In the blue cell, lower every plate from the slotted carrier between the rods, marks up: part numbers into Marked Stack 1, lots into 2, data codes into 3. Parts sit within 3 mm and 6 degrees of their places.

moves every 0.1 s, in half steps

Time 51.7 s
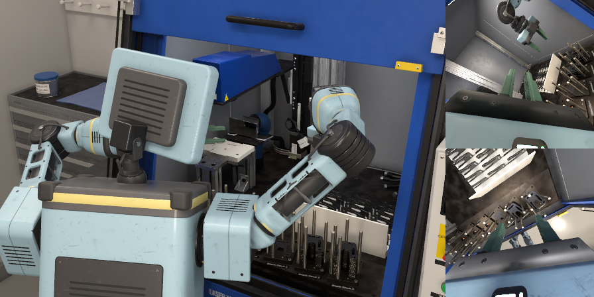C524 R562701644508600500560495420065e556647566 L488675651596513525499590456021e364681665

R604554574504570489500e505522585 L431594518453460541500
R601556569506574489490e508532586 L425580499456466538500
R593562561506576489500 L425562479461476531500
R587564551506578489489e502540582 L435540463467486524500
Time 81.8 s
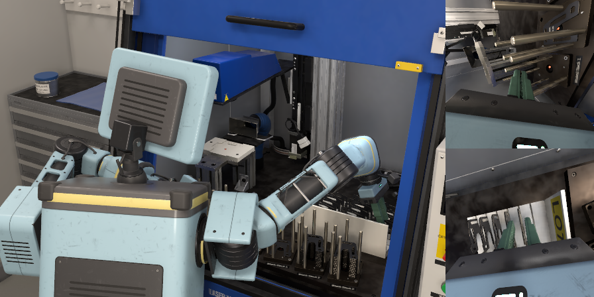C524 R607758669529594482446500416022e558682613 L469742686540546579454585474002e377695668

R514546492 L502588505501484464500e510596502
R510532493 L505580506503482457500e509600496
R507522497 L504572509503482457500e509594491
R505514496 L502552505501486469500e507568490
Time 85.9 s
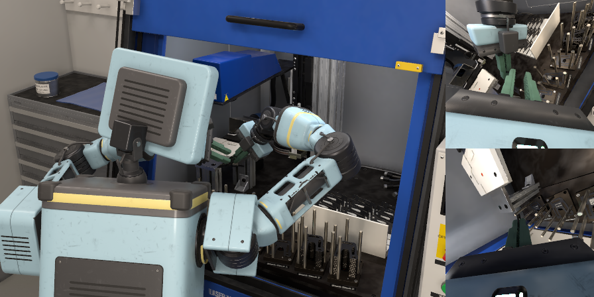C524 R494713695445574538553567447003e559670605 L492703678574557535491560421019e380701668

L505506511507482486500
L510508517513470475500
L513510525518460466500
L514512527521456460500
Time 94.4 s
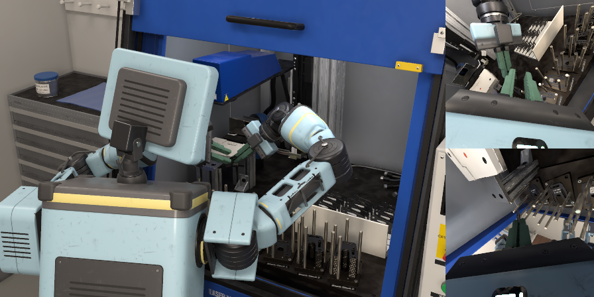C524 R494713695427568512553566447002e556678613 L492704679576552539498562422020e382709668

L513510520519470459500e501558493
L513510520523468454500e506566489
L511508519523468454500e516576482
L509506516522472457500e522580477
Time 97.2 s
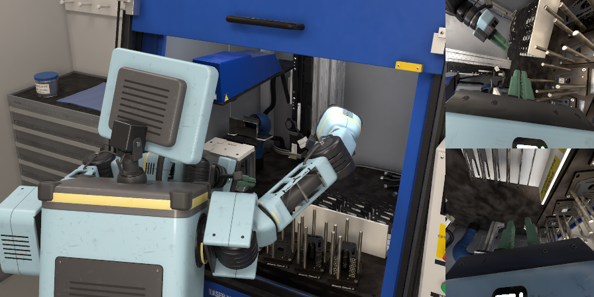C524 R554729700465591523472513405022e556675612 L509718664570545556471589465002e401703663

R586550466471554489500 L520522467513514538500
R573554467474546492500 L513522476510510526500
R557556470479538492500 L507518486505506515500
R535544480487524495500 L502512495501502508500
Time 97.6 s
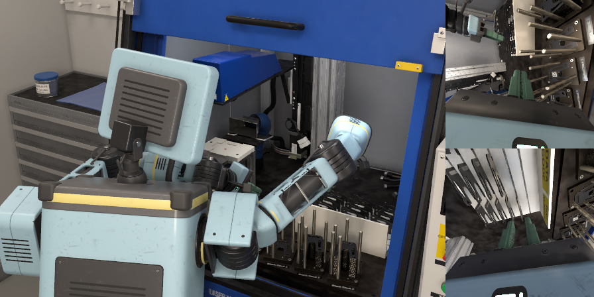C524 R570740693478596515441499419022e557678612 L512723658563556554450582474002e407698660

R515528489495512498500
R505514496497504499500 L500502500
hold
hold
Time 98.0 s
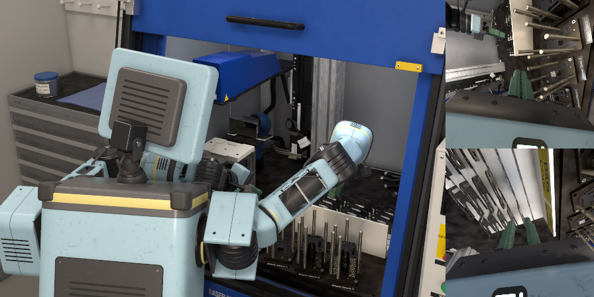C524 R572744692479597513437497423022e557679612 L513723658562556554449582474002e408698660

hold
R498508501502494499500 L499506498
R495518502504490498500 L499514498
R492532506504486498500 L499536498
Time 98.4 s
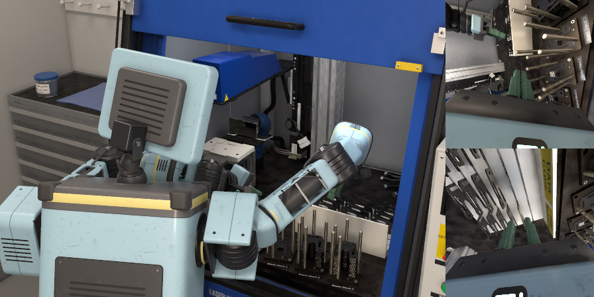C524 R571746692479597513440498420022e558680612 L512725658562556554449582474002e408698660

R490544507503484497500 L500556500501500497500e497526503
R490552507501490497500 L501576502501500493500
R490552507502496499500 L501586502500496489500
R490548507 L503588503500490476500
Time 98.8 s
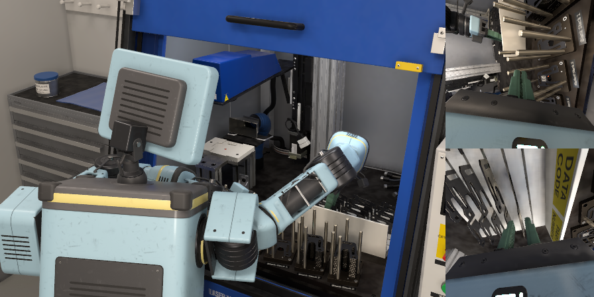C524 R569756693480597513446500416022e558684614 L513740658564553555453584474002e407708660

R490544507 L507586506502484462500
R492534506 L506578508503480457500
R495522504 L505566506502482460500e499588474
R500510500 L506546504502486471500e501560478
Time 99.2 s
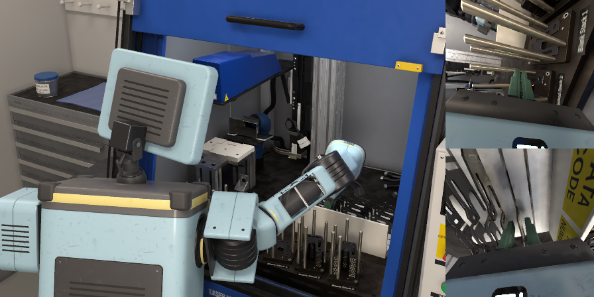C524 R567764695480597513446500416022e557688616 L513757660569533564483594471002e406729657

R500504500500500500478 L505528502501492482514e502534486
L504514500
hold
hold
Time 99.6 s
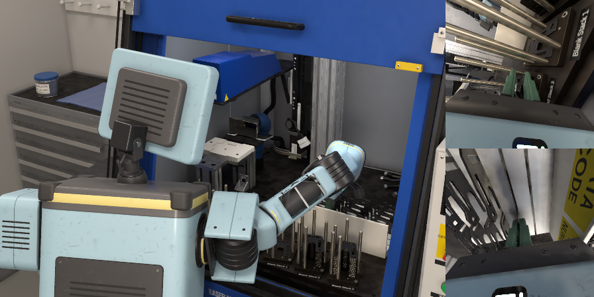C524 R567764694480597513446500416003e557688616 L514761660569527567491595470016e407733655

R500498500 L500500500
R500486500 L504500494
R500470500 L509500485
R502436499 L511496475
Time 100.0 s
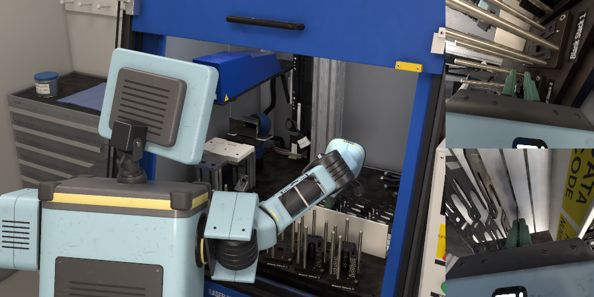C524 R567761695480597513446500416002e557686616 L515761658569527567491595470016e408733654

R499406498 L511492471
R490388502501496502500e495460485 L507470473
R479390507504488505500e492466493 L500446480500500500503
R455406518511476510500 L498414490
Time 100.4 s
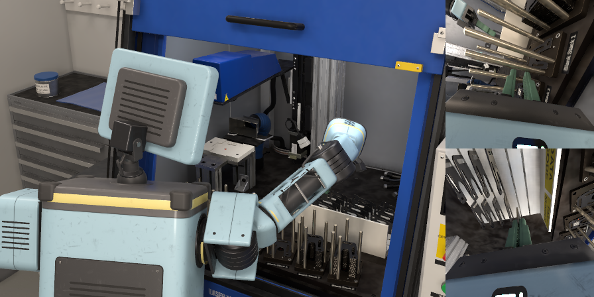C524 R565740695478597514450501414002e556678613 L516755653569527567491595470019e411731653

R427424528518464516500 L498390496e505446515
R407444533522454519500 L495382502497500499500e502440519
R400454532527448521500 L490386507493500499500e495442518
R397464524528446523500 L478404523484502498500
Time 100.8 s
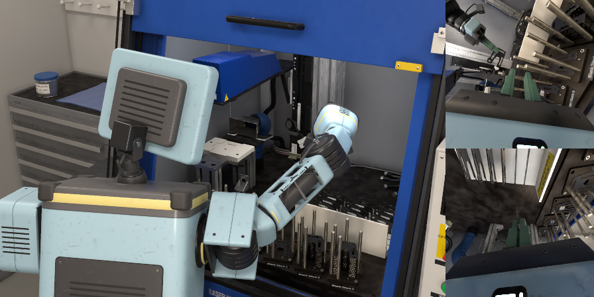C524 R547726701461590519479511403002e554676615 L515731653569529566491594468019e411720657

R398466517526446523500 L463422539475504498500
R399474508525446522500 L449440553466504498500
R399474504528448523500 L445446558461504496500
R404476495526448523500 L445448558459506497500
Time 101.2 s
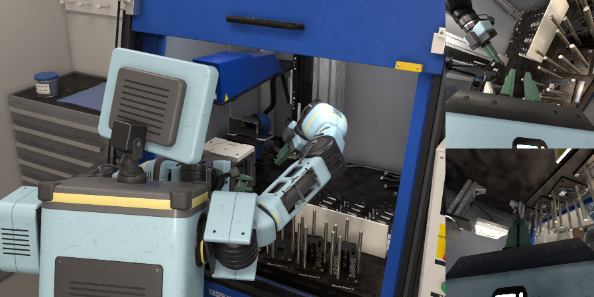C524 R525720704439578516515531406002e552678618 L505716663572542556492584447019e399715663

R409480488525446522500 L445450558459506497500
R413482482525446522500 L446452555459504497500
R417484476525448522500 L451458548463504497500
R423486471525450522500 L467468534475504498500
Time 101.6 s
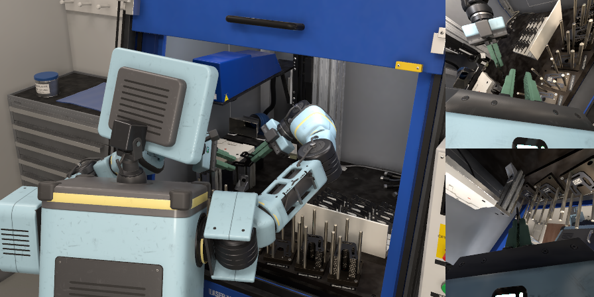C524 R506715700424565502542552426002e550681621 L494706675574555538491565424019e387713667

R433490469522454521500 L482482519487502499500
R455494474517464514500 L493492508494500501500
R473496484510478508500
R488498492504490505500
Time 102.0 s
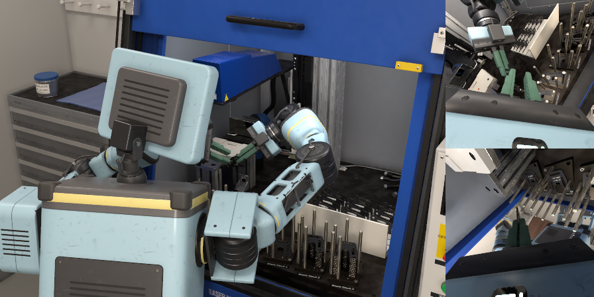C524 R495714695419557490553566446002e549684623 L491703678575557534491560420019e385712667

hold
hold
hold
R502500499500502500500 L501500497500502500500 B500499502
R504500494500504500500 L502500495 B500496506
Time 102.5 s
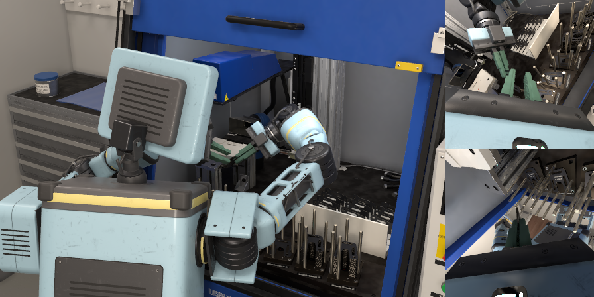C524 R495714694418556489553567447002e549684624 L491703677575557534490560420019e385712667

R508498490500504500500e518504485 L505500491500504500500 B501493511
R514500487500506500500 L509502487500506500500 B501491514
R514502487498506501500 L509502487500508500500 B502490517
R510500484498508501500 L507500486500508500500 B502489519
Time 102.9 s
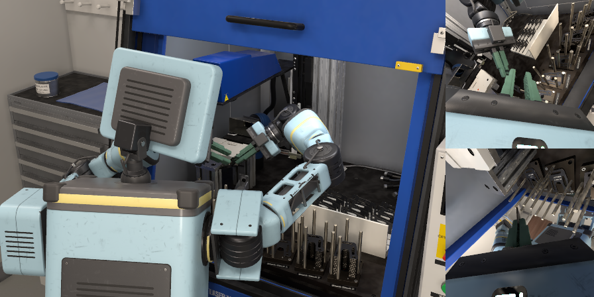C524 R495714694418556489553566447002e554685624 L492704677575557534490560420019e385712665

R510498484500508500500 L507498486500508500500 B502488521
R514500483500508500500 L508500483500508500500 B501488521
R514500483500508500500 L508500483500508500500 B501488520
R512500483500506500500 L507500486500506500500 B502489518
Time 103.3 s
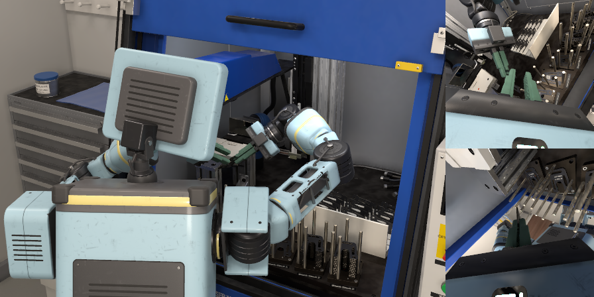C524 R495714694418556489553566447002e561684626 L491703677575557534490560420019e384712661

R508500488500506500500 L506500489500506500500 B502490515
R506500493 L505502491 B501493512
R504498494501502502500 L504500494500504500500 B500495508
R502498495 B500498504
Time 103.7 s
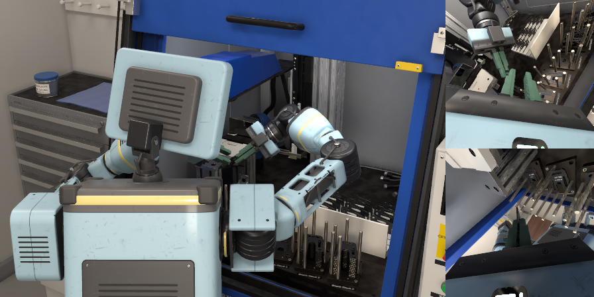C524 R495714695418556488553566447002e565684628 L492704678575557534491560420019e385713659

R499498498500502500500
hold
L498502501
R502500499
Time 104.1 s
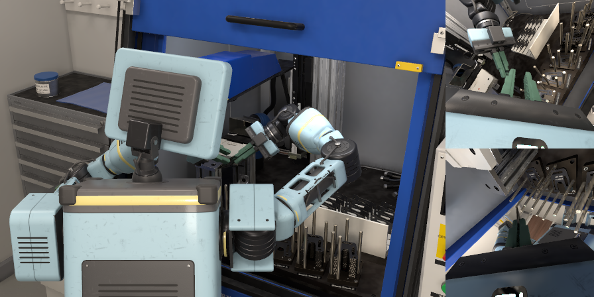C524 R494714695418556489553566447002e565684628 L491703678575557534491560420019e384713659

hold
hold
hold
L503502503503492497500
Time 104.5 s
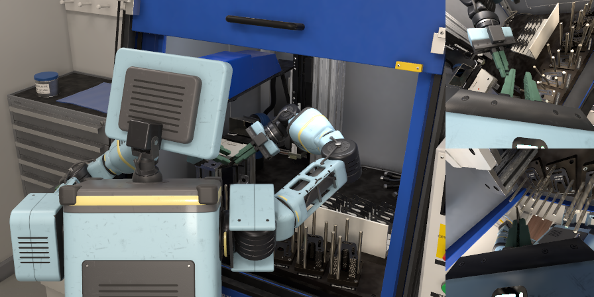C524 R495714694418556489553566447002e566684627 L491704678575557534490560420019e384713659

L508504507505480491500
L513508514510464484500
L514510522514452478500
L515512524516444473500
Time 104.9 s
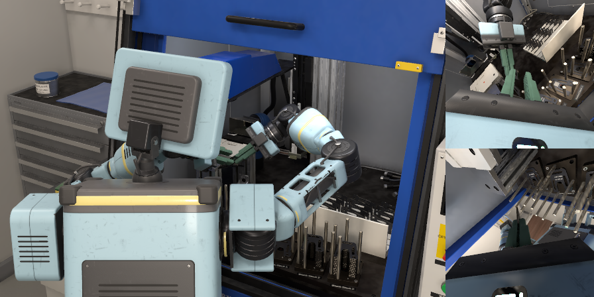C524 R495714694418556489553566447002e566684627 L494705681569546555516565426019e388716659

L512512523518444472500
L508508518517454475500
L504506514511466482481
L501504506507480490500
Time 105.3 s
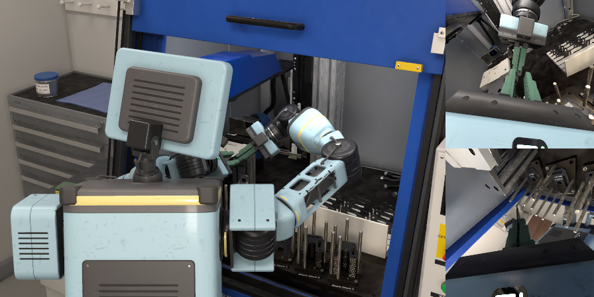C524 R495714694418556489553566447002e566684627 L496707685552527581551566445016e398723656

hold
hold
R498500501500500500520
hold
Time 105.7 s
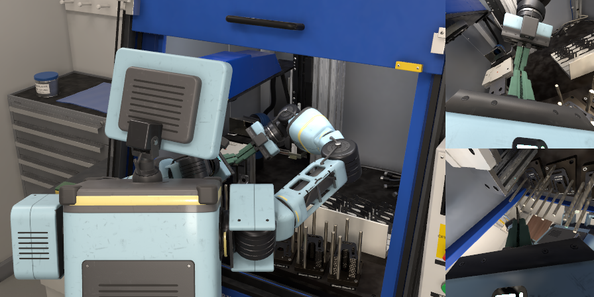C524 R495714694418556489553566448003e566684627 L495707685550525583554566448002e399723656

hold
hold
R503498501
R513492501
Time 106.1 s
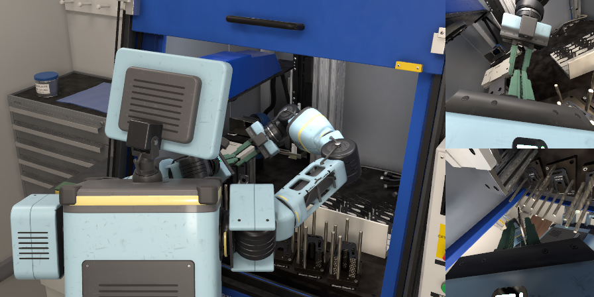C524 R495714695418556489553566447022e565684628 L496707685550526583553566447002e399723656

R528486505499504498500
R550490513495512494500 L496502502502500504500
R567500522492520486500 L491504500503504512500
R579518530488530477500 L480510500508508523500
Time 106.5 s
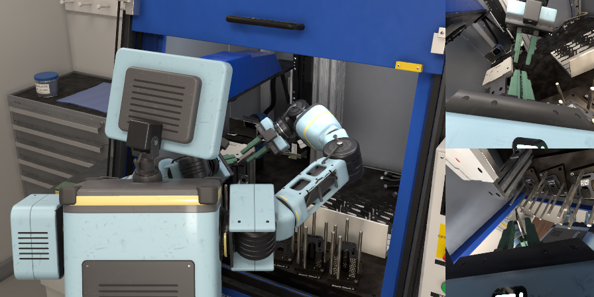C524 R505712697420560493552562441022e567682626 L495708685550527582550569447002e398723656

R584536535484540470500 L471514500511512534500
R589544532483546468500 L463518501513514543500
R596544527483548466500 L461520500513516544500
R601544520483546466500 L461522500514516546500e452460511
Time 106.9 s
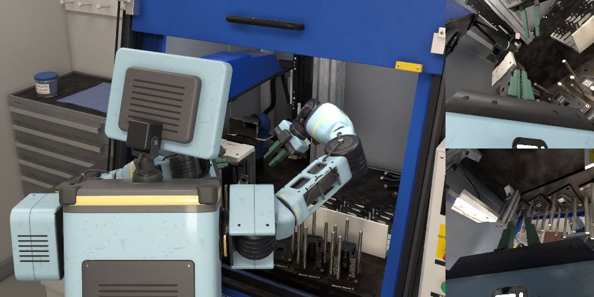C524 R524720704437577508541542419022e568679623 L487712685550534580522584451002e389717658

R604542512483546466500 L461520500514516546500
R607540504483546466500 L461520500514516546500
R610538496483546466500e506490484 L459520501514516546500
R613534488483546466500e508496488 L459518501514516546500
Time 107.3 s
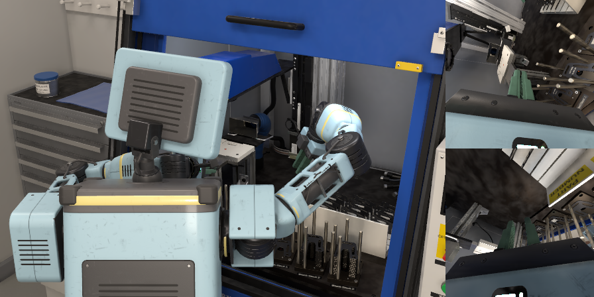C524 R547729706462591514518522404022e569676620 L478716685546542578486591460002e380709660

R614530481483546466500 L460520503513514544500
R613526473483546466500 L463522501513514543500
R612524465483546466500 L468520501512512536500
R610520457483546466500 L476520500509508525500
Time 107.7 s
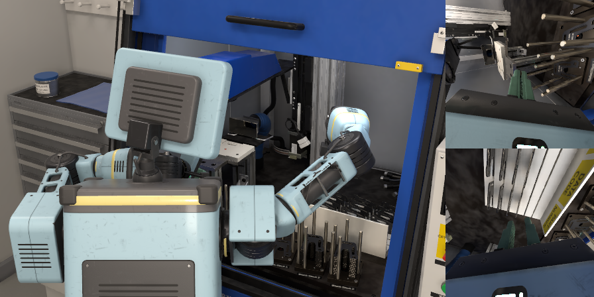C524 R572736700490599510488509401022e570675618 L470720686541547578455585472002e373702660

R608518452483546466500 L487518501504504514500
R602516445481546467500 L496510500
R598514440481546467500 L500504500
R588516438483544466500 L500502500500500500500
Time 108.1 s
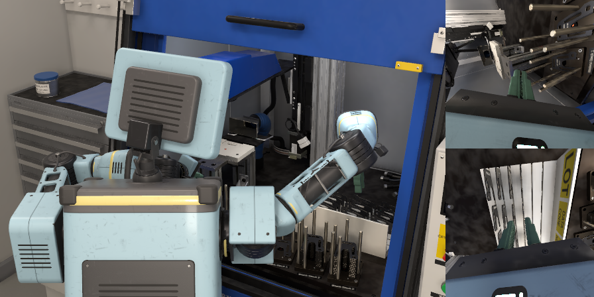C524 R594739688515599495456503410022e570673616 L469723686539549578449582474002e372702660

R575518442484538470500
R551522457488526479500
R530524473492516488500
R512518488
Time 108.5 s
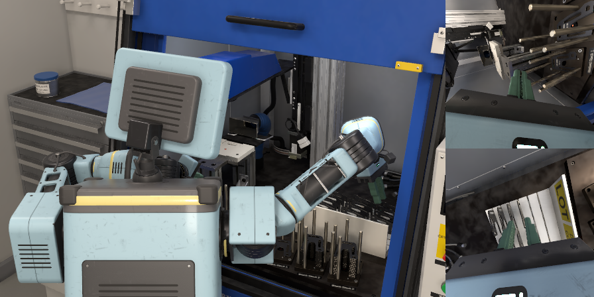C524 R606744679528594482438504422022e570674616 L469723686539549578449582474002e372702660

R503506497499502498500
R500500500
hold
R500502500 L500502500
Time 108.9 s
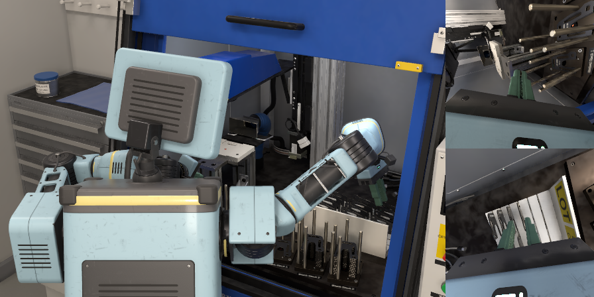C524 R607745679529594482437504422022e570674616 L469723686539549578449582474002e372702660

R504508498498496501500 L502512499
R506518495497490503500 L502526499
R512530492495486504500 L502548499
R517542490495484502500e514526496 L501568502502500499500e499536498
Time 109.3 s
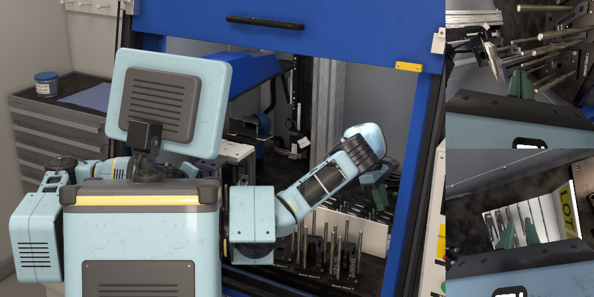C524 R609749677529594481443501418022e571676616 L469731686539549578449582474002e372706660

R519548489496488502500 L502584504501496493500e498552496
R517552488 L502588504501492482500e497572493
R514548492 L504588505502486466500e495594485
R512542492 L503584507504482454500e496604476
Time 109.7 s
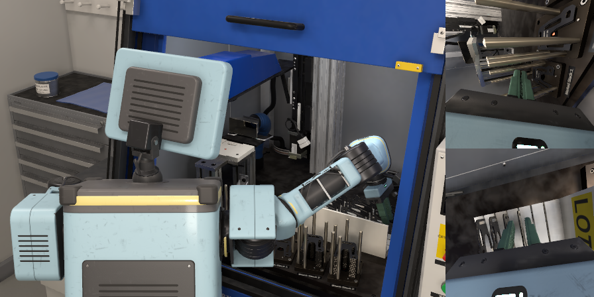C524 R612760675529594481447500415022e574682616 L470750687541540582467590472002e372721658

R510532493 L503572507503482457500
R506524495 L502558505500484467500
R504510498 L503534503501490478500
R502504499500500500478 L503518501500496489514
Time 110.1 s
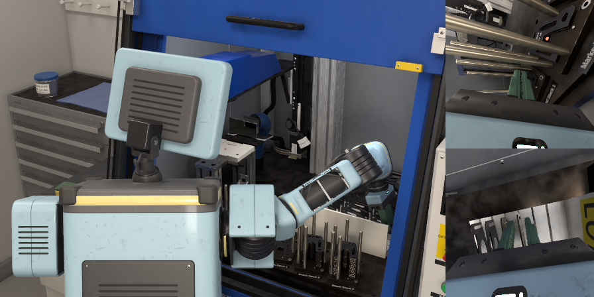C524 R613764674529594482447500415022e574684616 L470760688540530586490595471003e372737652

L503506501
L501502502500500500500
L500500500
R500498500
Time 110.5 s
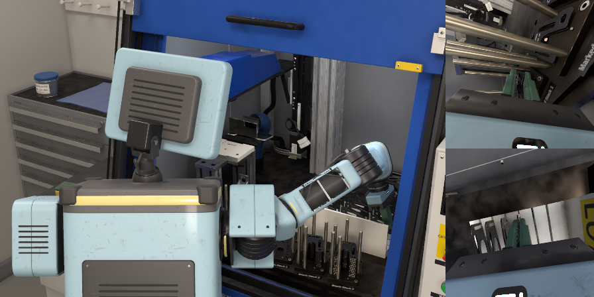C524 R614764674529594482446500416003e574684616 L470761688541530586491595471016e372738652

R500486500 L504498494
R500468500 L509498485
R498438501 L513498475
R498408501 L512494468
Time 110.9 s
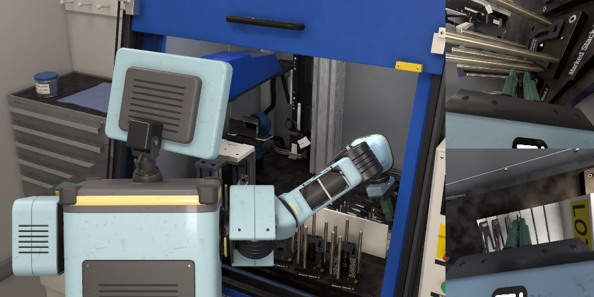C524 R614755675529594482447500415003e574681615 L472761684541530586491595471016e374739652

R492390506501496502500 L506472473e513490505
R481392517504490505500 L500446480500500500503e508474512
R455410542511478510500 L498414490e506458519
R431434562517464514500 L499392494e509448520
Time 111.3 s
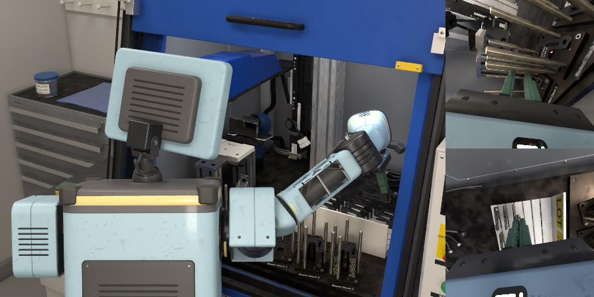C524 R607734681525596491457503410003e573672612 L472746680541530586491595471019e376734654

R408454572523456516500 L501382497497502499500e512440521
R393466574524454520500 L506386499495504498500e511440519
R385474567524452520500 L517406499484508494500e510452513
R378476559525452522500 L530422498474514490500
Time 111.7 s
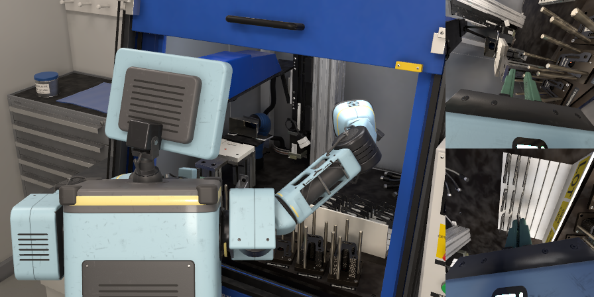C524 R584726696511598515490516402003e571668611 L475724680545536581492592463019e378722658

R371480549524454520500 L539440498463520486500
R369482539522456521500 L543448498460524483500
R364480530522456519500 L544450496458524484500
R362480520522456519500e505508498 L543450494458524484500
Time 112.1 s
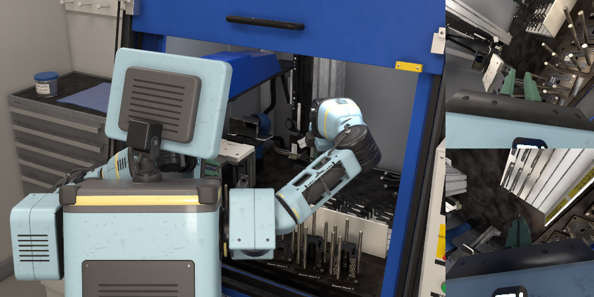C524 R555722703491595531519532407003e571667610 L484713679562552558494578437019e381718659

R363482511522458519500 L541450493460524483500
R364484504522458519500 L537454494465522485500
R364482495522460519500 L527464497474516490500
R364482485520460520500 L516480497483510492500
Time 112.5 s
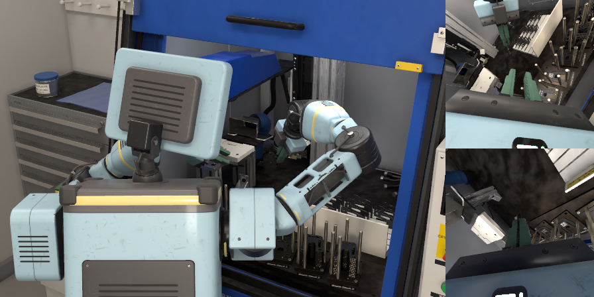C524 R525718703468586539540549423003e572668610 L491704678574557536490562422019e386715659

R366482475519460518500 L507492497491504495500
R370482469519460518500 L502498499
R387484468518466516500
R412488470515474513500e500514511
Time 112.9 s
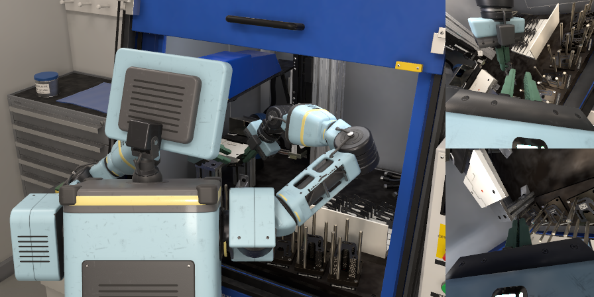C524 R500714697449576539552564443003e571669611 L492703678575557534490560421019e387715659

R447494480508484507500
R479498492502492505500
R493500499
hold
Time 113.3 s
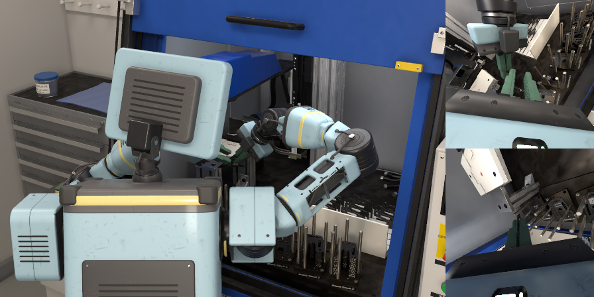C524 R495713695444574537553567447003e572671612 L492703678575557534490560421019e387715659

R500500500
hold
L500500500500498500500
L503502503504492494500
L508504507508482488500
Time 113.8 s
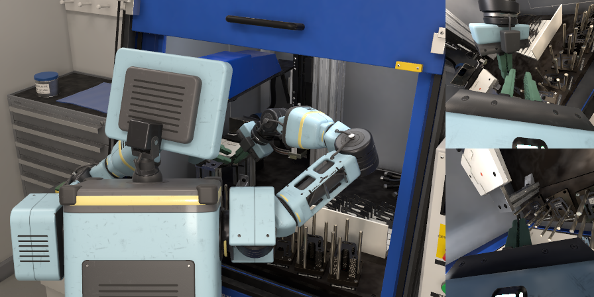C524 R495713695444574537553567447003e572671612 L492704678575554538496562421019e387716659

L510508517512468477500
L512508521518458468500
L512510523522454462500
L512508521524456461500
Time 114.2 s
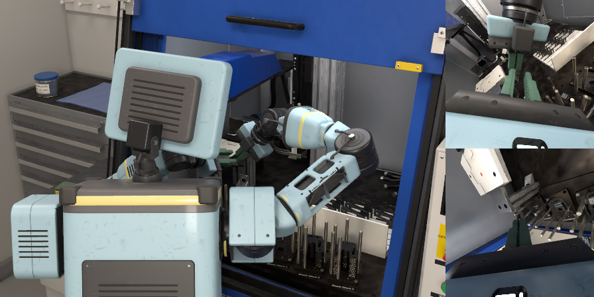C524 R495713695444574537553567447003e572671612 L495706683569529566534568435019e389726656

L507508516518464468500
L505506511514476478481
L502502505508486490500
hold
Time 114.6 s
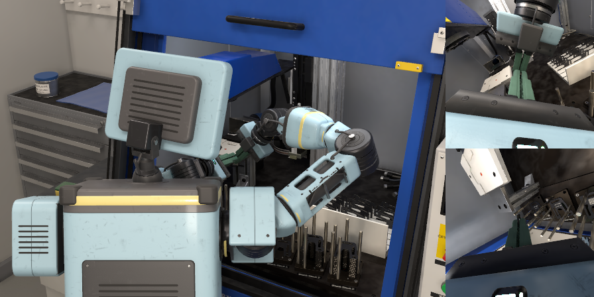C524 R495713695444574537553567447003e572671612 L496706685561514578553567448003e395735653

L500502500500500500500
R498500501500500500520
hold
R500500500
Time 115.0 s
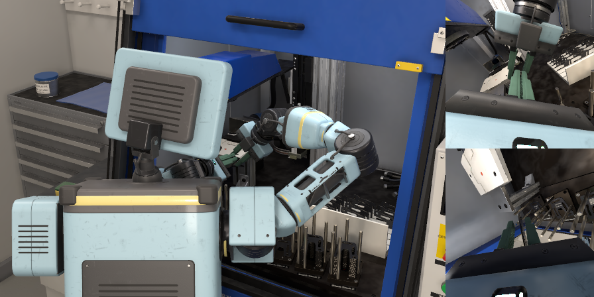C524 R495713695444574537553567448023e572671612 L496707685561514578552567447002e395735652

hold
R502498499
R510490493
R523480492499504498500
R549478498495512498500 L501500497502502504500
